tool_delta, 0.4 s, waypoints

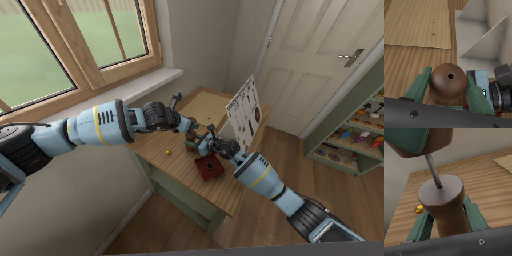R -11 486 426, -77 33 54, 58 0 82, 46. L -4 376 426, 51 63 58, 75 0 -66, 54. Base. Camera 567, 0 69 72, 100 0 0

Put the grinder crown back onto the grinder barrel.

R500500500500500500490 L473500522500500500490
